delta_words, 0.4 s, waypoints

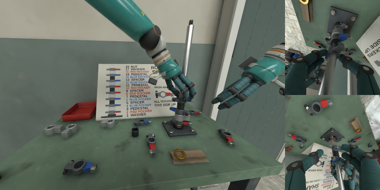R 251 107 292, -54 79 28, -56 -10 -82, 43, tips 0 -31 146, 12 29 146, -12 29 146. L 152 108 344, 55 83 1, -27 17 95, 29, tips 0 22 146, 12 -19 145, -12 -28 146. Base. Head -6 17. Camera 251, 0 29 96, 100 0 0

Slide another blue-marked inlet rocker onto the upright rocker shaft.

R right 0 tipaway 0 open 1t500499500i500500500 L up 1 tipaway 0 open 14t500508500i500491500m500494500
